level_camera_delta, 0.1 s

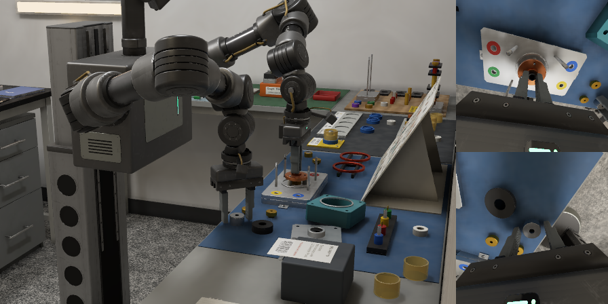R 20 547 1379, 0 100 0, -94 0 -34, 48. L 176 497 1592, 0 100 0, -34 0 -94, 15. Base. Camera 566, 0 28 96, 100 0 0

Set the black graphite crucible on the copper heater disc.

R500501500500500500481 L500501500500500500511 B500500500
